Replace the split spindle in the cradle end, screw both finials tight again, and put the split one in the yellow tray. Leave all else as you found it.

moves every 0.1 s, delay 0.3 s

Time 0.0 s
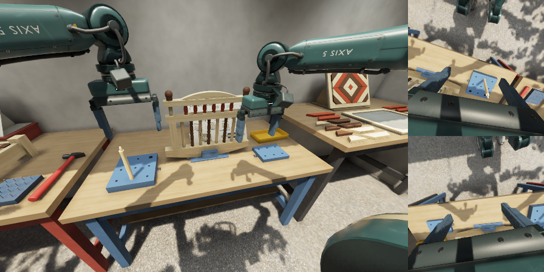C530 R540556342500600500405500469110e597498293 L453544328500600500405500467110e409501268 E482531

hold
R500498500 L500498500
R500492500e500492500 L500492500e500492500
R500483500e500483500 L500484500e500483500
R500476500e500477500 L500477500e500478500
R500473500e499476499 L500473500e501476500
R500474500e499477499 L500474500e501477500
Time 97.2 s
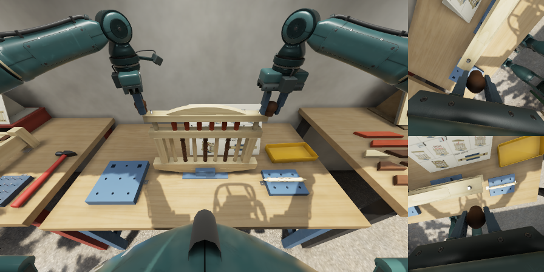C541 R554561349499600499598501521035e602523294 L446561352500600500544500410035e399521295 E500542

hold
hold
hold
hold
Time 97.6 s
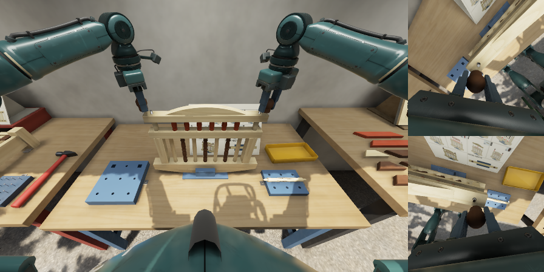C541 R554562354499600500589501545035e599524296 L445561354500600500550500414035e401522296 E500542

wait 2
R499500503 L503501502
R497500507 L506501503
R495502511 L510502505
R495503512 L511503506
R497504509 L509504505
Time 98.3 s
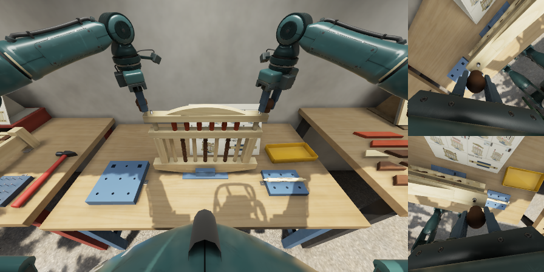C541 R554562354499600500589501545035e598524297 L446562355500600500550500414035e402522297 E500542

R498505505 L505505503
R499507502 L502507501
R500507500 L501507500
R500506500 L500506500
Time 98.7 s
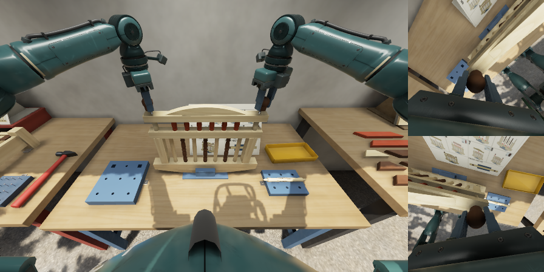C541 R552563358499600500589501545035e595524299 L450563357500600500550500414035e405522299 E500542

R500504500 L500505500
hold
hold
L500501500500499500500
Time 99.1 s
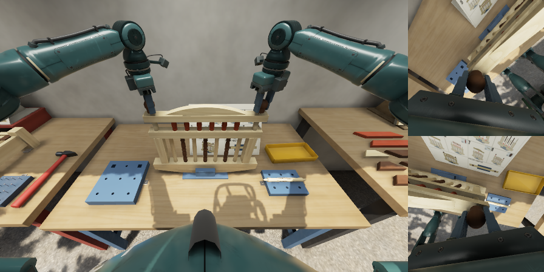C541 R552566359500600500589500545035e595525299 L450566357500600500550500414035e405523299 E500542

hold
hold
R500501500500523501500 L500501500500523500500
R500501500500546501500e500497500 L500502500500546500500
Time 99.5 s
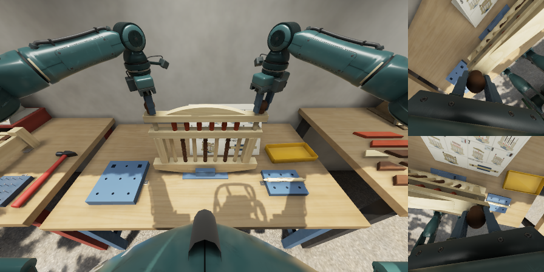C541 R552566359500600500589500545035e595526299 L450566357499600500551501414035e405524299 E500542

R500501500499556501500 L500502500500556500500
R500501500499557501500 L500502500500557500500e500500500
R500501500500556501500 L500502501500556501500
R500501500500556501500e500496500 L500502501500557501500
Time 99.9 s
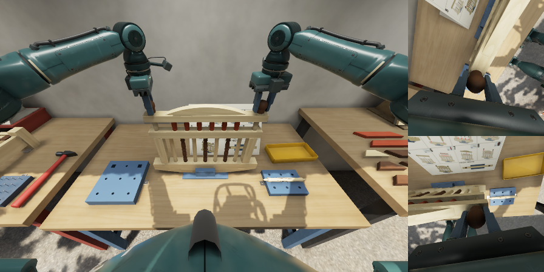C541 R552566359500600500600500494035e595525299 L450566357500600500501500400035e405525300 E500542

R500501501500557501500 L499502501500557500500
R499501501500557501500 L499502501500556500500
R499501501500557501500e500496499 L500502501501556500500
R500501501500556501500 L500502501501557501500
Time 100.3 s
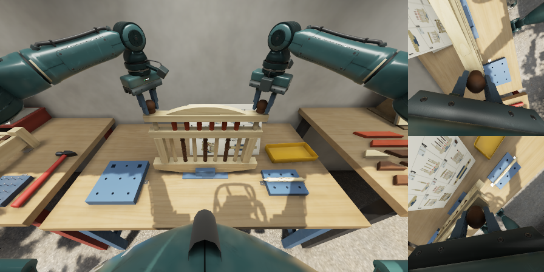C541 R552566359500600500564500423035e595523299 L450566357500600500428500431035e405525300 E500542

R500501501500556501500 L500502500501557500500e499500500
R500501500500557500500 L500502500500557500500
R500501500500557500500 L500502501500557501500
R500501500500556500500e500497499 L500502501500556501500
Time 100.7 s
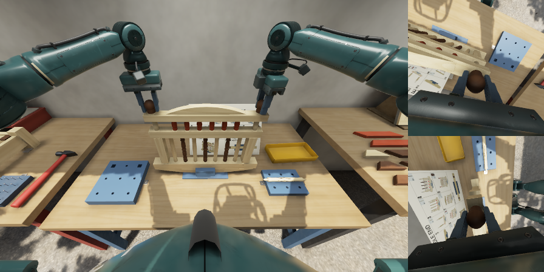C541 R552566359499600500488500401035e595522299 L450566357500600500400500505035e404526300 E500542

R500501501499556500500 L500502501500556501500
R500501500499556500500 L500502500501556500500e499500500
R500501500499556500500 L500502501501556500500
R500501500500557500500e500495499 L500502501501557501500
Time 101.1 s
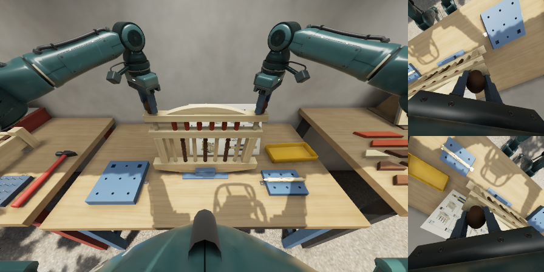C541 R552566359499600500419500442035e595521298 L450565357500600500436500577035e405527300 E500542

R500501500499557500500 L500502501501556501500
R500501500499557501500 L500502501501557501500
R500501500499556500500e499496499 L501502501501556500500
R500501500500557500500 L501502501501557500500e499500499
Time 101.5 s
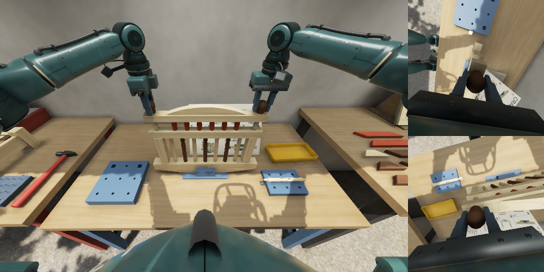C541 R552566359500600500402500520035e595520298 L450566357500600500513500599035e405528300 E500542

R500502500500556500500 L500502501501556500500
R500502500499556500500e499495499 L501502501501557500500
R500502500499556500500 L501502501501556500500
R500502500499557500500 L500502500501557500500
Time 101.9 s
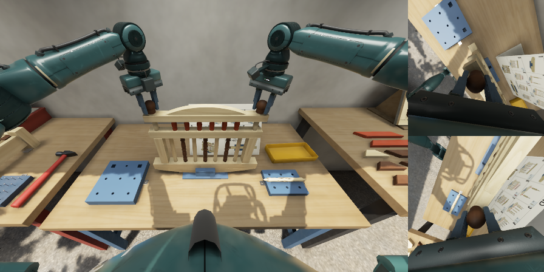C541 R552566359500600500448499585035e595518298 L450566357499600500581501558035e405528301 E500542

R500502500499557500500e498495499 L500502500501557500500
R500502500499553500500 L500502501500553500500
R500502500499533500500 L500502501500534500500
R500502500499513500511 L500502500500513500511e499497499
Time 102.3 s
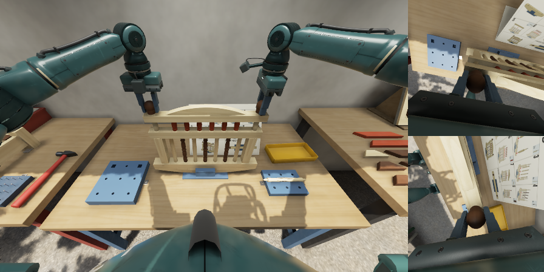C541 R552566359500600500526500596035e595516297 L450566357499600500598501481035e405529301 E500542

L500502500500502500500
hold
hold
R500499500500496500500 L500499500500496500500
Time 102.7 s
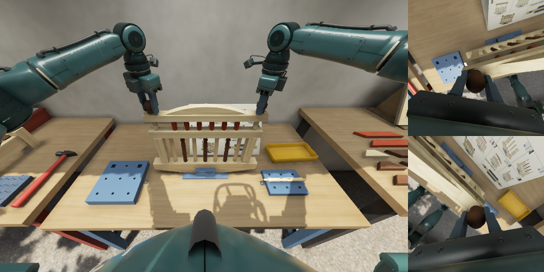C541 R552566359500600500554500584045e594515297 L450566357499600500588501452046e405528300 E500542

R500499500501477500500 L500499500500477500500
R500500500501456500500 L500500500500456499500
R500500500500446500500e501503501 L500500500500446499500
R500500500500444500500 L500500500500444500500
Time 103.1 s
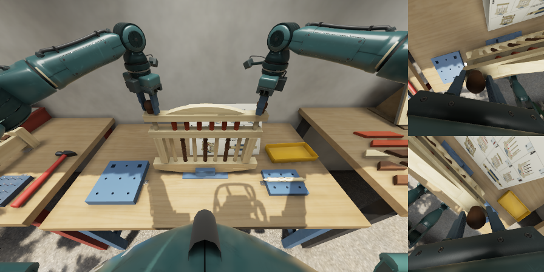C541 R552566359500600500542500591046e595515297 L450566357499600500594501465046e405528300 E500542

R500500500500443500500 L500500500500443500500
R500501500500443500500e501504501 L501501500500443500500e501498499
R500500500500444500500 L500500500500444500500
R500499500500443500500 L500499500500443500500
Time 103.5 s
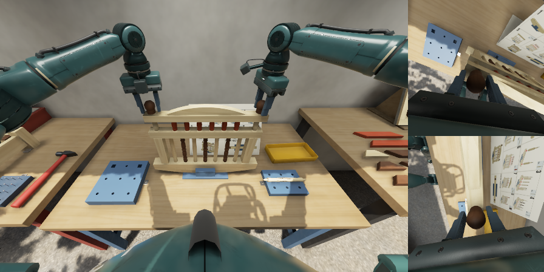C541 R552567359499600500464500593046e595518297 L450566357500600500591500542046e405529300 E500542

R500499500500443500500e500504501 L500500500500443499500e499498499
R500500500500444500500 L500501500500444499500
R500500500501444500500 L500500500500444500500
R500500500500443500500e501501499 L500500500500443500500
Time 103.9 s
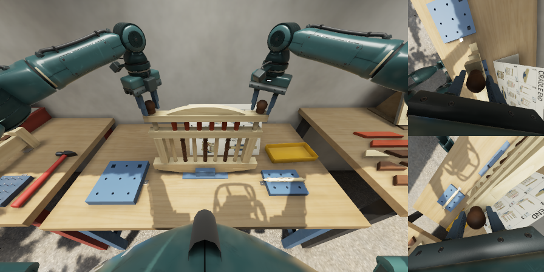C541 R552566359499600500407499537046e595519298 L450566357500600500531500595046e405528300 E500542

R500500500500444500500 L500500500500444500500
R500500500500444500500 L499500500500444499500e500496500
R500500500500444500500 L500500500500444499500
R501500500501444500500 L500499500500444499500
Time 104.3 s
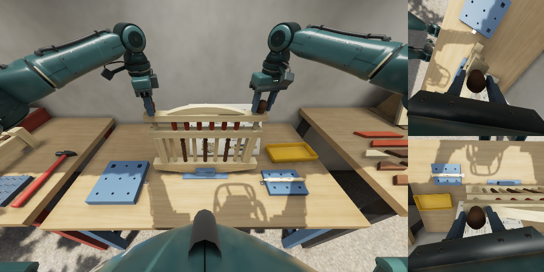C541 R552566359499600500410499457046e595520298 L450566357499600501451499587046e405528300 E500542

R500500501501443500500e500502500 L500499500500443500500e501497501
R500500500500443499500 L500500500499443500500
R499500500500443499500 L500500500500443499500
R500500500500443500500e501503500 L500501500500443499500e499497499
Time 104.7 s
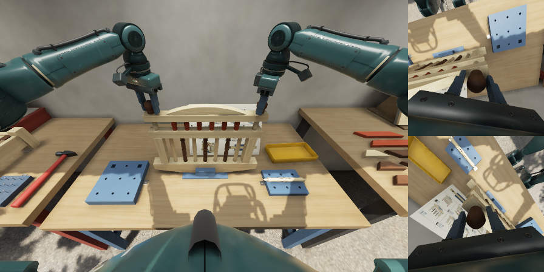C541 R552566359499600500459500409046e596522298 L450566357500600501406499535046e404527300 E500542

R500500500501443500500 L500500500500443500500
R500499500501443500500 L500499500500443500500
R500500500500443500500e500502500 L500500500500443499500
R500500500500447500500 L500500500500447499500e500498500
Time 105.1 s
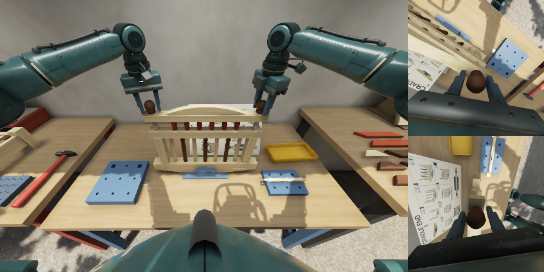C541 R552566359500600500549500413046e596524299 L450566357499600500416500445046e405526300 E500542

R500500500500467500500 L500500500500467500500
R500500500500487500500 L500500500500487500500
L500500500
R500500500500500500460 L500500500500500500460
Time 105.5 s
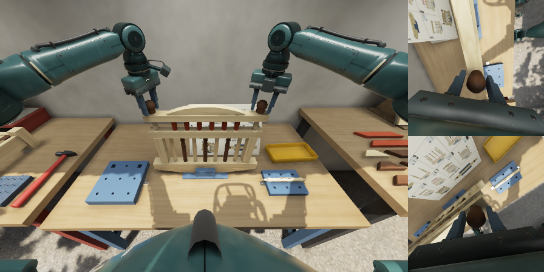C541 R552566359499600500593501464046e596524299 L450566357500600500471500404046e405525300 E500542

R500500500500501500460 L500500500500501500460
R500500500500501500460 L500500500500501500460
R500500500500500500464 L500500500500500500464
hold
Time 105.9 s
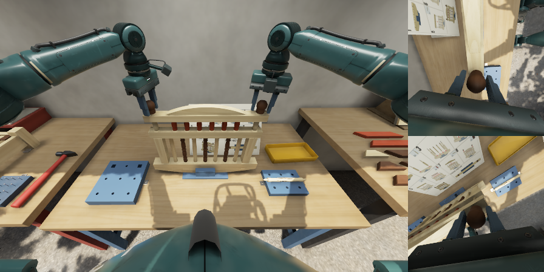C541 R552566359499600500594501466036e595524299 L450566357500600500473500404036e404525300 E500542

hold
R500500500500523500500 L500500500500523500500
R500500500500546500500 L500500500500546500500e500500500
R500500500500556500500 L500500500500556500500
R500500500500557500500e500496499 L500500500500556501500
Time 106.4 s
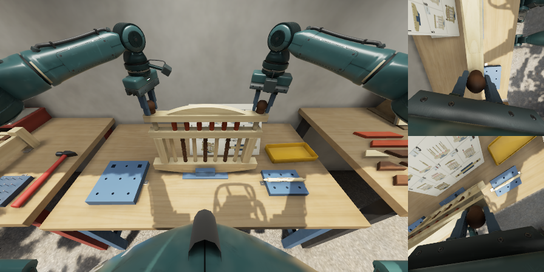C541 R552566359499600500593501464035e595524299 L450566357500600500470500405035e404525300 E500542

R500500500500557500500 L500500500500557501500
R500501500499557500500 L500500500500557501500
R500501500499556500500e500496499 L500500500500557501500e501500499
R500501500500556500500 L500500501500556501500
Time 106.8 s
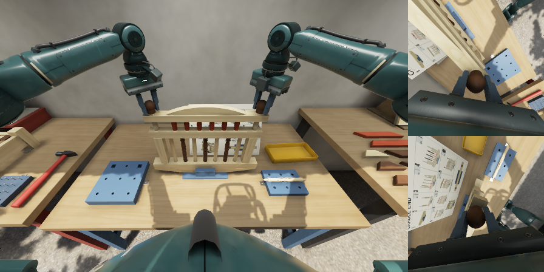C541 R552566359500600500538500408035e596523299 L450566357500600500411500455035e404526300 E500542

R500501500500556500500 L500500501501556500500
R500501500499558501500e500497499 L500500500501557500500
R500501500499557501500 L500500500501557501500
R500501499500556501500 L500500500501556501500e500499500
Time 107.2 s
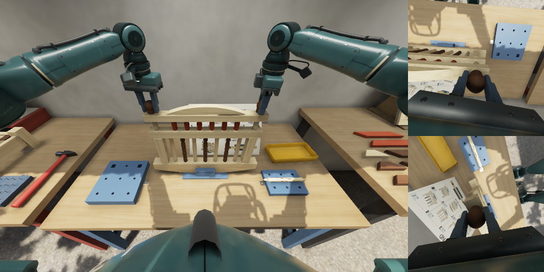C541 R552566359500600501459500409035e595522299 L450566357500600500406500535035e405527300 E500542

R500501500500556501500 L500500501501556501500
R500501500499557501500e500496499 L500500501501557501500
R500501500499556501500 L500500501501557501500
R500501500500557501500 L500500501501557500500
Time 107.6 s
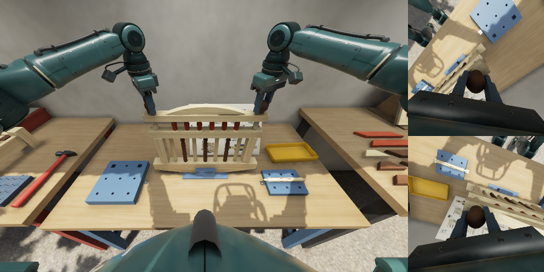C541 R552566359500600501405500468035e595521298 L450566357500600500462500592035e405527300 E500542

R500501500500557501500e500496498 L500500501501557500500e498500499
R500501500500557501500 L500500501501557500500
R500501500500556501500 L500500500501556500500
R500501500500557501500e500496499 L501500500501557500500
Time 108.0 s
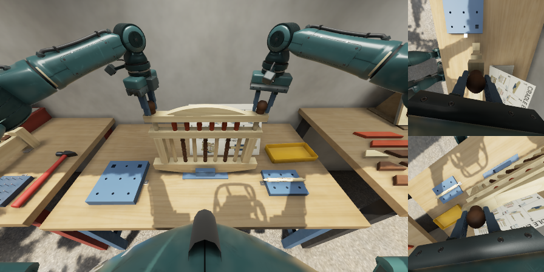C541 R552566359500600500412500548035e595519298 L450566357499600499542501591035e405528301 E500542

R500501500500557500500 L501500500501557499500
R500501500500557500500 L500500501501557499500e498500499
R500501500500557500500 L500500501501557499500
R500501500500552500500e499494499 L501500500500552500500
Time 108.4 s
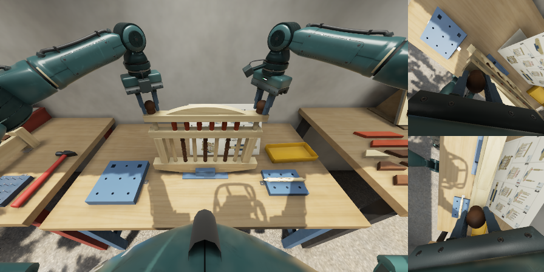C541 R552566359500600500475500597035e595517297 L450566357499600500595501532035e405529301 E500542

R500501500500534500500 L501500500500534500500
R500501500500513500511 L500500500500513500511
hold
hold
